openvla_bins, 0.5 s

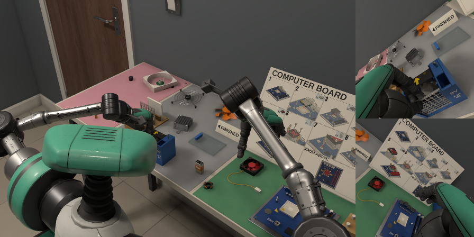R 195 60 979, 3 82 57, 70 -43 57, 96, tips 15 -12 123, 21 106 124, 4 106 125, -13 107 122, -28 104 102. L -110 61 1321, 7 77 64, -58 55 -60, 0, tips 15 -39 124, 24 -52 126, 7 -53 125, -10 -43 55, -22 -42 51. Base. Camera 901, -3 -82 -58

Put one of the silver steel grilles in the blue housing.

128 128 128 128 128 128 255 128 128 128 128 128 128 128 128 128 128 128 128 128 128 128 128 129 129 128 128 128 16 127 137 130 129 121 129 128 123 129 128 128 128 128 128 128 128 128 128
